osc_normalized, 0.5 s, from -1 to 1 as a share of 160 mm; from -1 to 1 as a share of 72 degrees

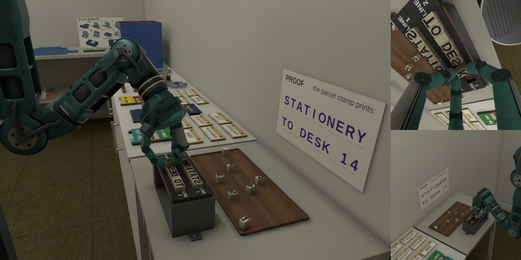R 365 -65 846, 18 2 -98, -50 86 -7, 14, tips 0 -8 152, 25 14 154, -7 4 152. Base. Camera 236 -663 1173, 27 88 -39, 96 -29 0

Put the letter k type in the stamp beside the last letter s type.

[-0.002, -0.001, -0.036, 0.002, 0.099, 0.002, 1.00, 0.000, 0.000, 0.000, 0.000, 0.000, 0.000, 0.000, 0.000, 0.000, 0.000, 0.000, 0.000]
